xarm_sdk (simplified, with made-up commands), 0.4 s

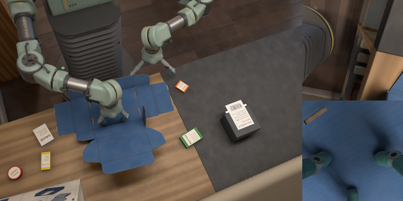R 583 -36 857, 0 0 -100, -37 93 1, 68, tips 0 -42 147, 36 21 146, -36 21 146. L 419 208 871, -3 6 -100, 73 68 2, 142, tips 0 109 127, 95 -55 129, -105 -58 119. Base. Camera 1010 -112 2024, -34 20 -92, 37 93 6
right.set_servo_cartesian([583.0, -36.0, 857.3, 179.7, 0.0, -158.1])
right.set_gripper_position(405)
right.move_thumb(0.0, -41.6, 146.6)
right.move_index(36.3, 21.2, 146.4)
right.move_middle(-36.1, 21.1, 146.3)
left.set_servo_cartesian([418.9, 207.6, 870.6, 178.8, -3.7, 133.3])
left.set_gripper_position(850)
left.move_thumb(0.0, 108.8, 127.1)
left.move_index(95.3, -55.2, 128.7)
left.move_middle(-105.0, -58.5, 118.8)
base.move(0.0, 0.0, 0.0)

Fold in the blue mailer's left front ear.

right.set_servo_cartesian([582.7, -36.2, 843.9, 180.0, 0.0, -158.1])
right.set_gripper_position(453)
right.move_thumb(0.0, -43.4, 146.6)
right.move_index(37.2, 23.5, 148.4)
right.move_middle(-42.7, 25.9, 147.5)
left.set_servo_cartesian([441.0, 259.3, 870.8, 179.7, -16.1, 121.5])
left.move_index(95.7, -54.9, 128.1)
left.move_middle(-96.2, -55.5, 128.2)
base.move(-0.1, 0.0, 0.0)
